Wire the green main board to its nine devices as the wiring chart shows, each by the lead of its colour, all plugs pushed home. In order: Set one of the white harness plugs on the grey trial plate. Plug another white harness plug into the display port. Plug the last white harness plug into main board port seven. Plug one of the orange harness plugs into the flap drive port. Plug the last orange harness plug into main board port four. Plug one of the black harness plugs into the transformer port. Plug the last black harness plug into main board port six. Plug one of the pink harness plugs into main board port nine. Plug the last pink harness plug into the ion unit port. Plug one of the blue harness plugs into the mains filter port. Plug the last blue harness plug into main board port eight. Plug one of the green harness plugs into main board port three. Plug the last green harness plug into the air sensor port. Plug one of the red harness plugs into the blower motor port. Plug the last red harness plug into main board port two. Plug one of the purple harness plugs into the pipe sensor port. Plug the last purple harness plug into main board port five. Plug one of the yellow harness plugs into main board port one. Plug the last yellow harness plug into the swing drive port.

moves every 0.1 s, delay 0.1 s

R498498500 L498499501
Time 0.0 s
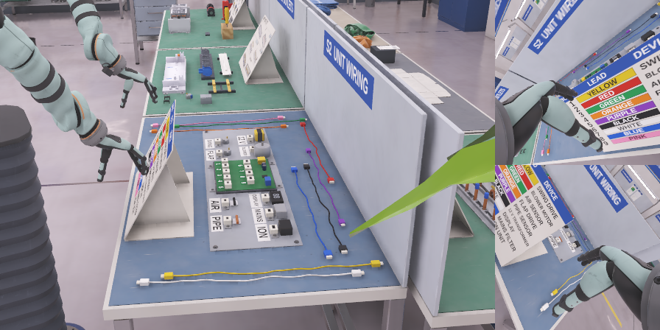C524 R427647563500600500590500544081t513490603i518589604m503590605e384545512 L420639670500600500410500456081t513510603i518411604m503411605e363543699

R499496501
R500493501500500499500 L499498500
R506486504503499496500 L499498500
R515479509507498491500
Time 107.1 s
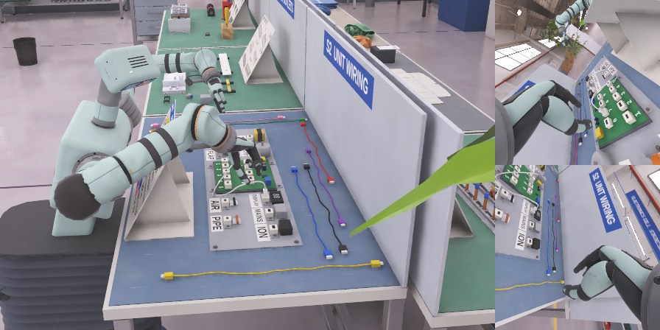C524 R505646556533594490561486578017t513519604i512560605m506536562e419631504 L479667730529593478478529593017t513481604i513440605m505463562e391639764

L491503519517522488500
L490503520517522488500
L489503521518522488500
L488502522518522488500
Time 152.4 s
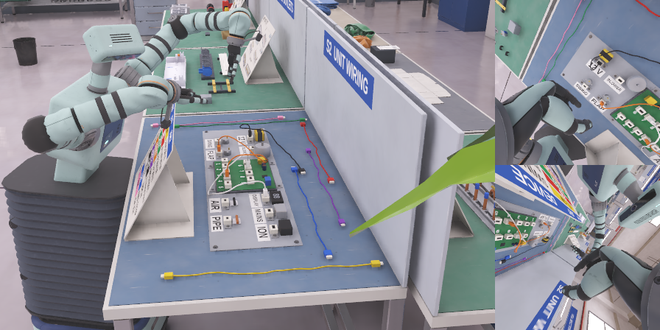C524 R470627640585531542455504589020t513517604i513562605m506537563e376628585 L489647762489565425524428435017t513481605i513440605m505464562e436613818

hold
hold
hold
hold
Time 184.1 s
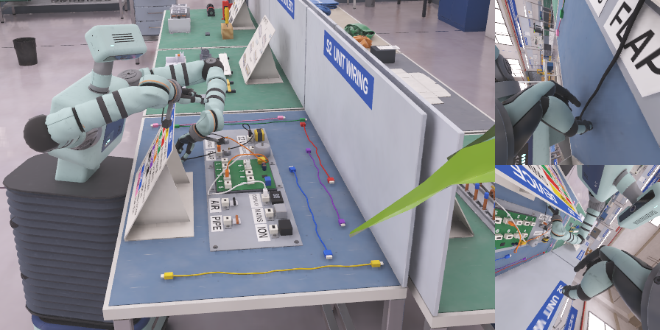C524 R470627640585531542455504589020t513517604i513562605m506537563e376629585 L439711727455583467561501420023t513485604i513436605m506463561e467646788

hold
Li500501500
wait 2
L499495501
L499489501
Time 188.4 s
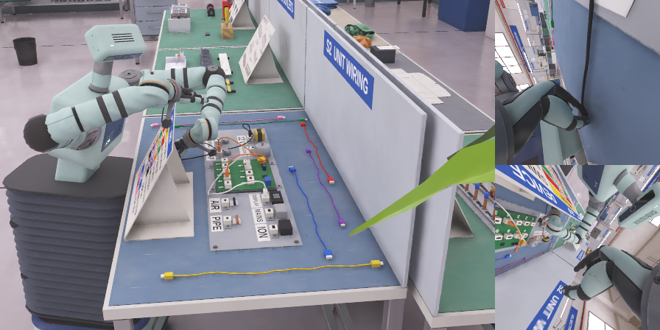C524 R470627640585531542455504589020t513517604i513562605m506537563e376629585 L431712722437572471542500409008t512474605i512444607m505464563e469651779

Lt502486495i503518493
Li503518494m500500497
Lm500500497
hold
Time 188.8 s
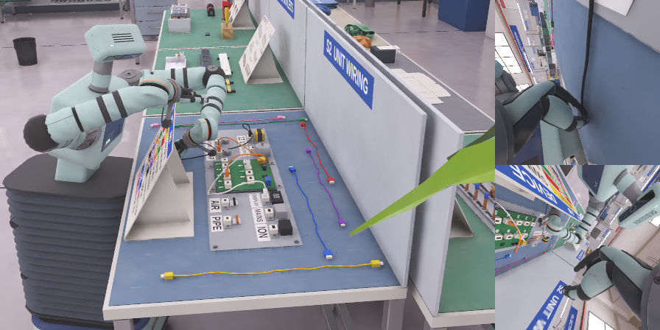C524 R470627640585531542455504589020t513517604i513562605m506537563e376629585 L431712722437572471542500409006t513472604i512445606m505464560e469651779

Lm500500497
hold
L500498500
L501486500499498498500m500500498
L503471500500495498500t500490497i502514496m500500498e497480508
L507456498501488496500t500491498i502512497m500500498
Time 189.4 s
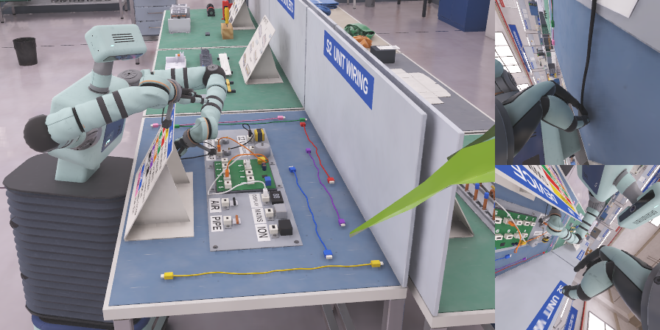C524 R470627640585531542455504589020t513517604i513562605m506537563e376629585 L432709722439573470543499410006t513473604i513446606m506463556e469650780

L512448495501481493500t500489497i502513496m500499498
L516453494503476492500t501487496i502515495
L519461492504472493500t502485495
L520468491505471494500
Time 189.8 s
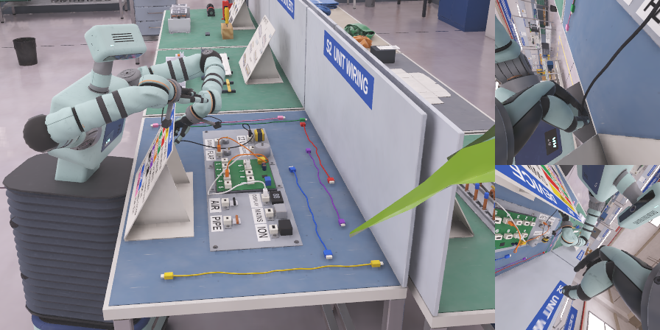C524 R470626640585531542455504589020t513517604i513562605m506537563e376629585 L437690719455579458565496424007t512474604i513447606m506463553e466638789

L519473492506471496500
L518477492507471497500t501488497i502512496e493487509
L518479493507470498500t501492498i501508498e493487508
L518482493507470499500t501494498i501507498e493490508
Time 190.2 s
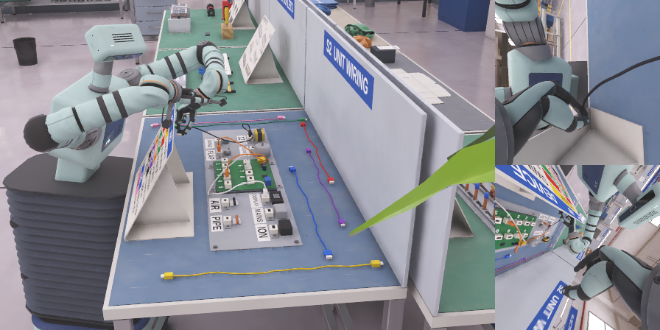C524 R470627640585531542455504589020t513517604i513562605m506537563e376629585 L446680716479585452589496454007t512474604i513447606m506462553e462631795

L518485494507471500500t501492498m500500501e494490505
L518487494507471501500e495491503
L519488494507471502500
L518490495507471502500
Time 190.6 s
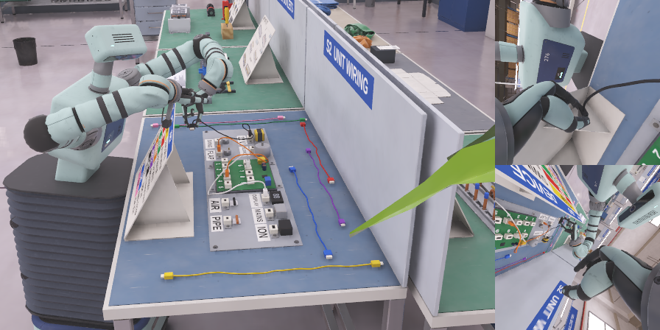C524 R470627640585531542455504589020t513517604i513562605m506537563e376629585 L456672712503591459600498502008t512475604i513447606m506462554e459626797

L517492496507471503500
L518494496506471504500t501491498i501509498
L518495497506471504500t501492498i501507498
L518497498506471505500t501491498i501509498
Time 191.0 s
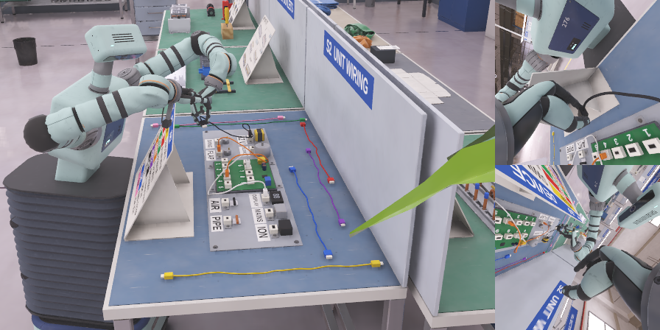C524 R470627640585531542455504589020t513517604i513562605m506537563e376629585 L465669710513595473589501545008t512474604i513446606m506462554e457623798

L519500498505471505500t502490497i502510497
L519503498505471505500t502488497i502511497m500500499
L519507499504470506500t502487496i502513496
L520511500504470506500t502486495i502514495
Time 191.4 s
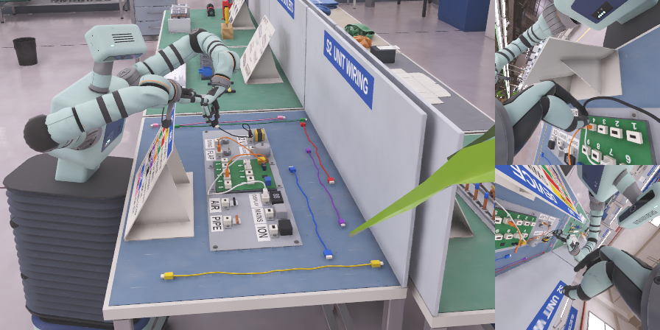C524 R470627640585531542455504589020t513517604i513562605m506537563e376629585 L473669709514598486565501576007t513474604i513446606m506462554e456621798

L521515501503471506500t502485495i502515495
L521524501502471507500e502499494
L522534503502472507500t501486496e505503492
L520544504502477505500
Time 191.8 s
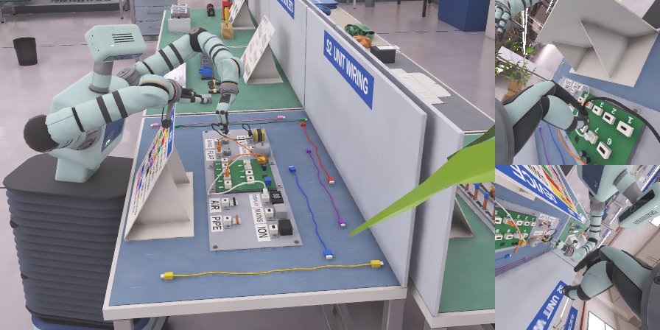C524 R470627640585531542455504589020t513517604i513562605m506537563e376629585 L482676709507600497526501597007t513474604i513447606m506462553e456620797

L516550503501482504500
L510544503500489502500
L505531502500496500500
L501517502
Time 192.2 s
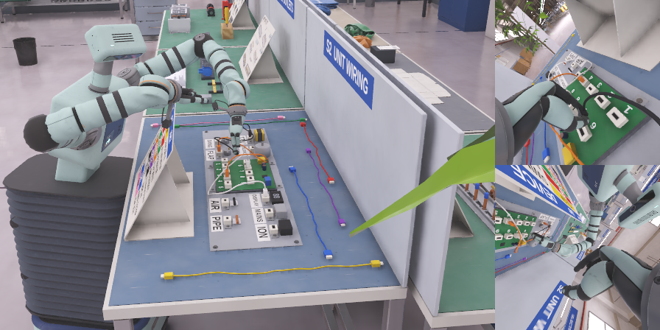C524 R470627640585531542455504589020t513517604i513562605m506537563e376629585 L490695710499600500494500600007t512474604i513447606m506462553e460626794

L499506501t502490497i502510497
Lt501493498i501506498
Lm500500501
L499499501500499500500
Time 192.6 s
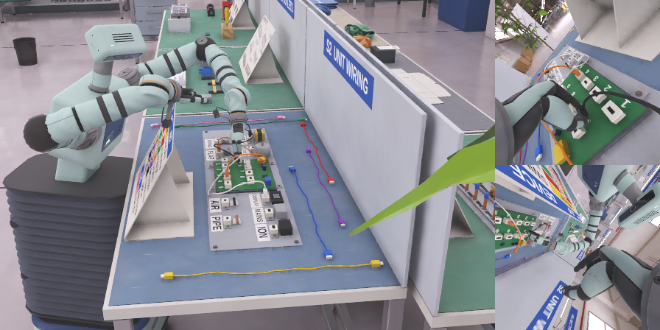C524 R470627640585531542455504589020t513517604i513562605m506537563e376629585 L491702710499600500492500600007t513474604i513447606m506462553e461628793

hold
hold
L500500502
L501501503500500499500
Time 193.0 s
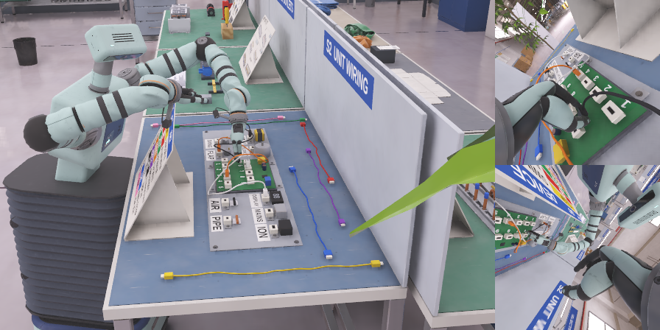C524 R470627640585531542455504589020t513517604i513562605m506537563e376629585 L491702710499600500491500600007t513474604i513446605m506462554e461628793

L504501503
L506499502
L507496501
L508494501
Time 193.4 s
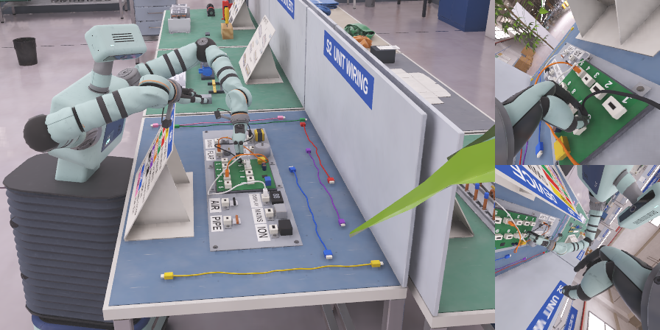C524 R470627640585531542455504589020t513517604i513562605m506537563e376629585 L493703711500600500491500600007t513474604i513446605m506462554e461629793

L508494502
L508495502
L506498501
L504499501
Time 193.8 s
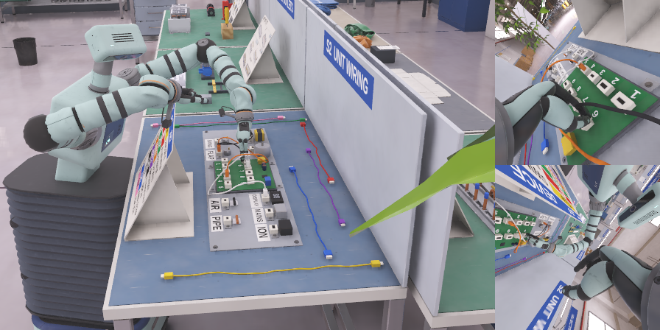C524 R470627640585531542455504589020t513517604i513562605m506537563e376629585 L497701711500600500491500600007t513474604i513446605m506462554e462630792

L502498501
hold
L499496501
L499494501
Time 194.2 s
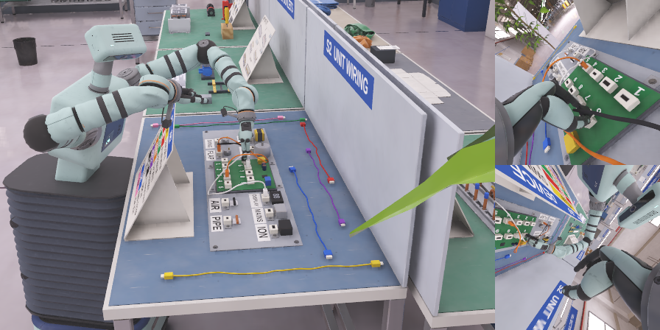C524 R470627640585531542455504589020t513517604i513562605m506537563e376629585 L498701711500600500491500600007t513474604i513446605m506462554e462630792

L499493501t500492498m500500501
L500494501
L503496501
L506497501
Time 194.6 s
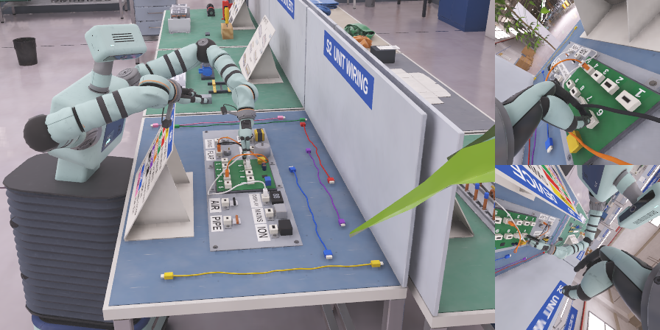C524 R470627640585531542455504589020t513517604i513562605m506537563e376629585 L498699711500600500491500600007t513474604i513446605m506463554e462629792

L504498501
L501499501
hold
L499498501
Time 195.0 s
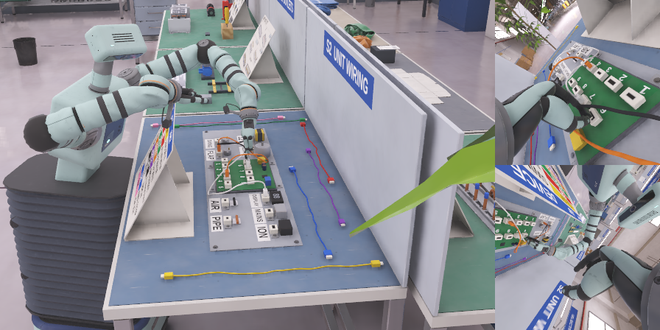C524 R470627640585531542455504589020t513517604i513562605m506537563e376629585 L501699711500600500491500600007t513474604i513446605m506462555e462630792

hold
hold
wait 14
L500499501499500505500
L502500501498500510500
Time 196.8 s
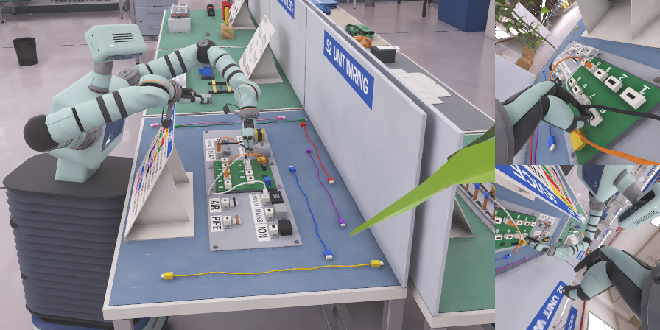C524 R470627640585531542455504589020t513517604i513562605m506537563e376629585 L501699711500600500491500600007t513474604i513446605m506462555e462630792

L502502501499500507500
L500503501
L498502501t500492498i501507499
L498501501500500500500
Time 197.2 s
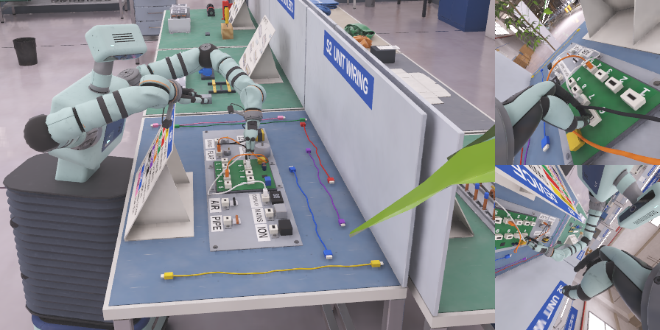C524 R470627640585531542455504589020t513517604i513562605m506537563e376629585 L501700711491600499491500600007t513474604i513446605m506462555e464634791

Li501508499
Lt500491497i501510497m500500499
Lt501489497i502511497
Lt501488496i502513496
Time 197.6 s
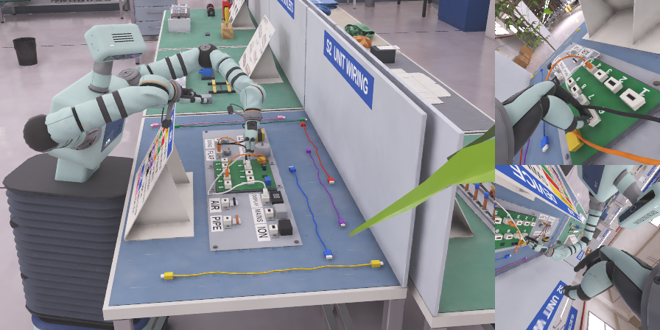C524 R470627640585531542455504589020t513517604i513562605m506537563e376629585 L501700711491600499491500600007t512474604i513446606m506462554e464634791

L499501501t502483494i503516494
L499503501t503473488i505526488
L499504502500501500500t505466482i507533482
L499505502500505500500t505466482i507533482
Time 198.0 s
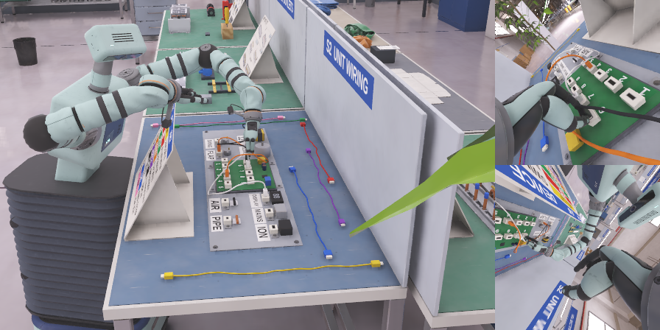C524 R470627640585531542455504589020t513517604i513562605m506537563e376629585 L501701711491600499491500600006t512473604i513447605m506463554e464634791

L498506502500507500500m500500499
L497506502500501500500
L497506501501494501500
L498506501501490501500
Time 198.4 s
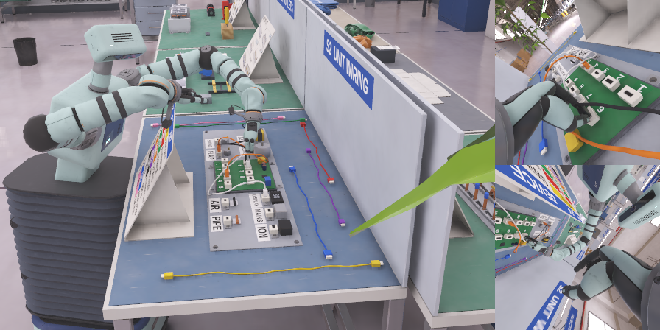C524 R470627640585531542455504589020t513517604i513562605m506537563e376629585 L501702712491600499496501600005t513472604i513447605m506462553e464636791

L499505500500490500500
L501505501500498500500
L501503502500507500500
L500504502500508500500
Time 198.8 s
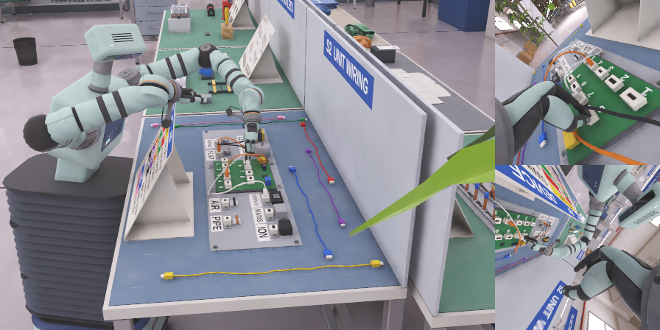C524 R470627640585531542455504589020t513517604i513562605m506537563e376629585 L501702712491600498488500599005t513472604i513447605m506463553e464634791

L498505501500505500500
L497506501500501500500
L497506501501498500500
L498507501501498500500
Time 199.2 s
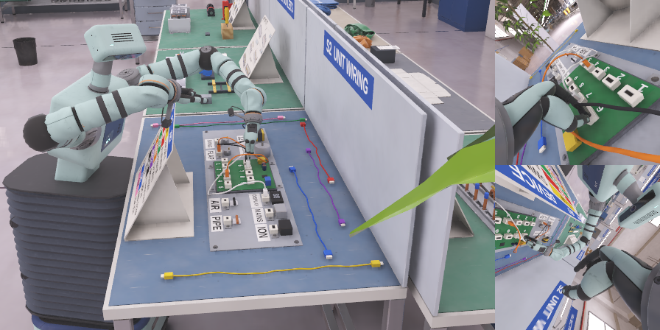C524 R470626640585531542455504589020t513517604i513562605m506537563e376629585 L501703712491600498493501600005t514472604i513447605m506463553e464636791

L499507501
Lt504468483i507534481
hold
hold
L500500501t501482494i503519493
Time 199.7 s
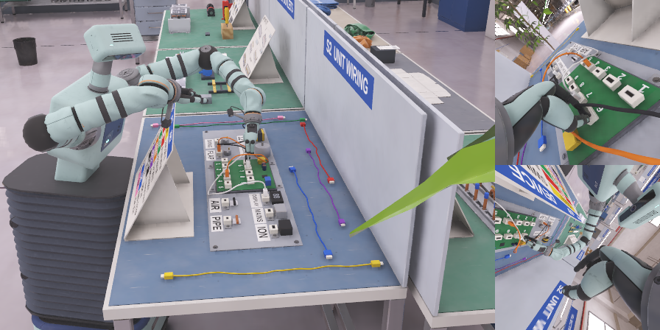C524 R470627640585531542455504589020t513517604i513562605m506537563e376629585 L501703712491600499492501600005t513473604i513447605m506463553e464636791

L499501501t500499500i499500500
Lt500501500i500499500
L499498502t500501500i500498500
L500485502t500501500i500498500
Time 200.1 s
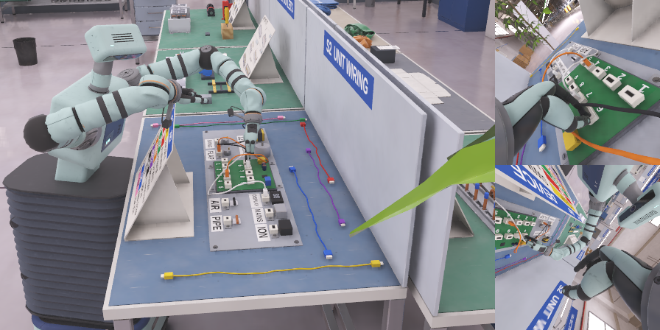C524 R470627640585531542455504589020t513517604i513562605m506537563e376629585 L501703712491600499492500600008t513475604i512445606m506463553e464635791

L503469504499500500500t500502500i500498500
L506454511498500498500t499509500i500493500m500501503
L509446519496500496500t499508500i500495500m500501506
L513448531494500493500m500501507
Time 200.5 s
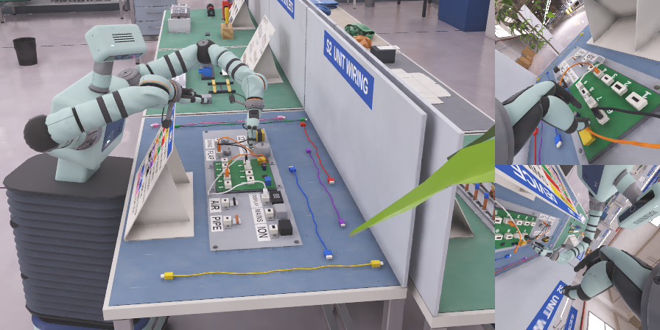C524 R470627640585531542455504589020t513517604i513562605m506537563e376629585 L504688715493600497492502600015t513479604i512440606m506463554e462630793

L516457542491501491500t500502500
L518470551489501488500m499500504
L519482558488501485500
L517492561488500484500
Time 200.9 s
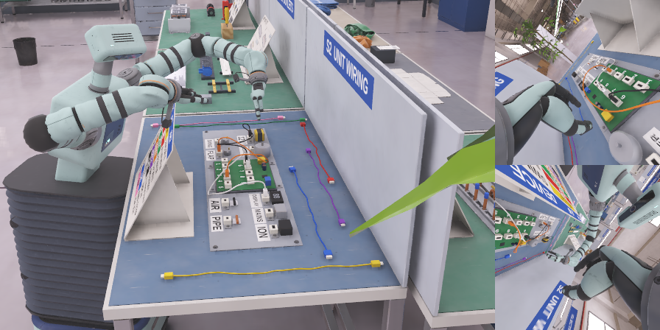C524 R470627640585531542455504589020t513517604i513562605m506537563e376629585 L512672733509598482494518598019t512483604i512438606m505464561e454628808

L515499562489499484500
L514504562490499484500
L513508561492498483500
L512511561494497484500
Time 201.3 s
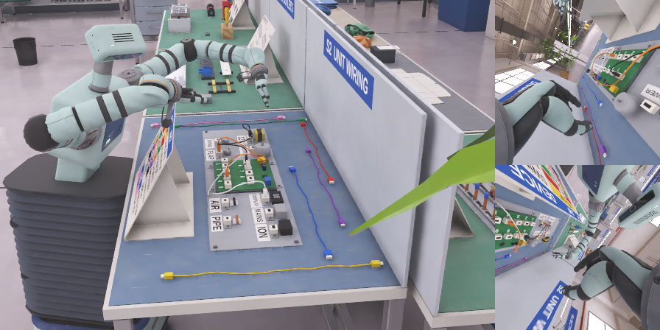C524 R470626640585531542455504589020t513517604i513562605m506537563e376629585 L519671757530590469499533594019t512483604i513438606m505464562e443636825

L510513561496496485500
L508515559499496487500e486507511
L507517559501495488500
L505519558505493489500
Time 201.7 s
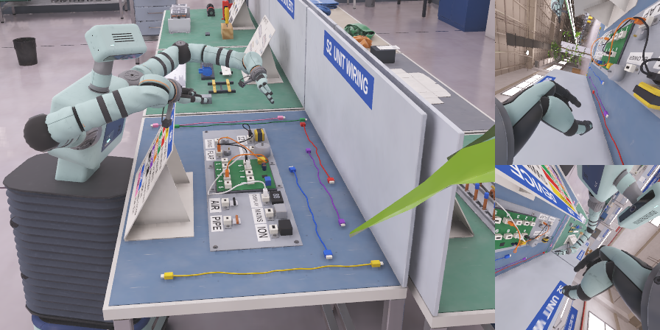C524 R470626640585531542455504589020t513517604i513562605m506537563e376629585 L525678787553578466502539592019t513483604i513438606m505464562e434641834

L503520558508492491500
L502521556511493493500
L501523555515492494500
L500527553518492496500
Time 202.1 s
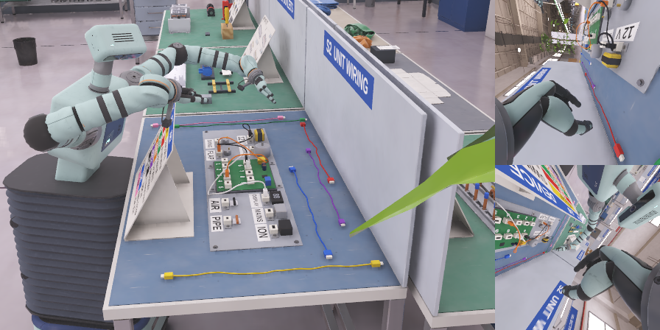C524 R470626640585531542455504589020t513517604i513562605m506537563e376629585 L527687813566573482497526596019t513483604i513438606m505464562e429643837

L500530548519492498500
L501528534516494499500
L502523519510497500500
L501513509505498501500
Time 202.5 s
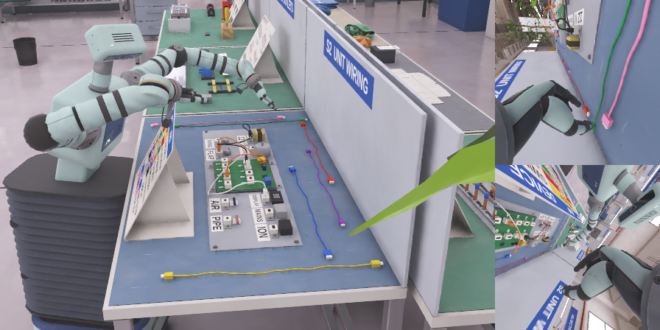C524 R470626640585531542455504589020t513517604i513562605m506537563e376629585 L527700832569572506488503599019t513483604i513438606m505464562e428646838

L500505502
L499500499501499500500
L499498499
hold
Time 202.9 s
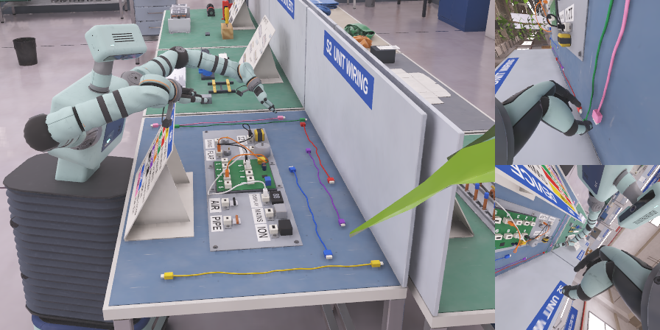C524 R470627640585531542455504589020t513517604i513562605m506537563e376629585 L528703834568573509486500599019t513483604i513438606m505464562e429647837

hold
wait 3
L498498499
hold
L499498499
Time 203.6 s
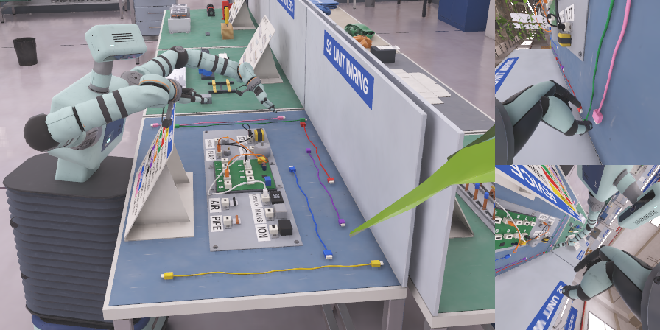C524 R470627640585531542455504589020t513517604i513562605m506537563e376629585 L528703833568573509486500599019t513483604i513438606m505464562e429647837

hold
L499498499
L500499499
L504505500500501499500
L508512500
L510515500500500499500
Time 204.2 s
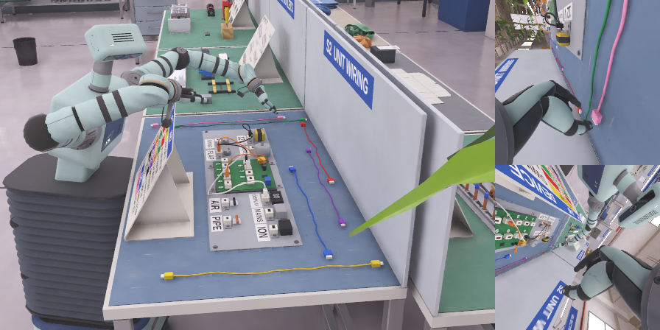C524 R470626640585531542455504589020t513517604i513562605m506537563e376629585 L529705833569572509487500599019t513483604i513438606m505464562e431648837

L509515501
L507511501
L504507500
L501503500
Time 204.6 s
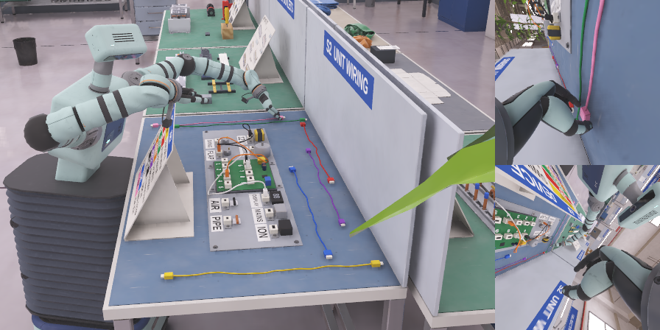C524 R470627640585531542455504589020t513517604i513562605m506537563e376629585 L534711833569572508487501599019t513483604i513438606m505464562e436654834

hold
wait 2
Lt500495500i500507499
hold
Lt501495500
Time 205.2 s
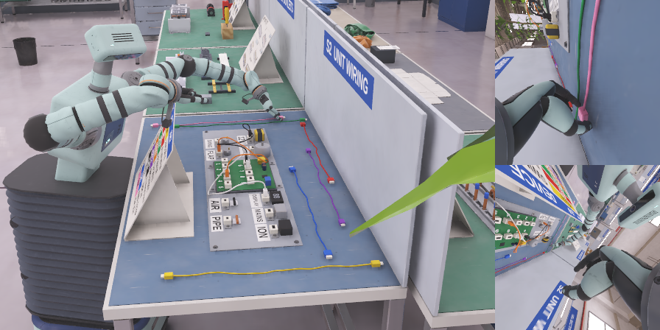C524 R470627640585531542455504589020t513517604i513562605m506537563e376629585 L534712834569572509487500599019t512482604i512438606m505464562e437655834

Lt501495500i500505500
hold
Lt501495500i500504500
Lt501495500i501506500
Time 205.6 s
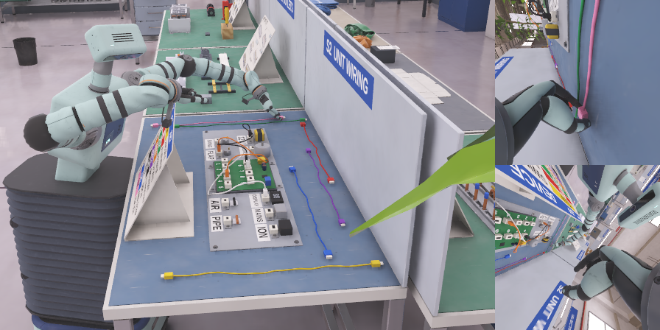C524 R470627640585531542455504589020t513517604i513562605m506537563e376629585 L534712834569572509487500599012t512478605i512444605m505464562e437655834

Lt501495500
Lt501498500i500502500
Lt501494498i501507498
Lt502489496i502512496m500500498
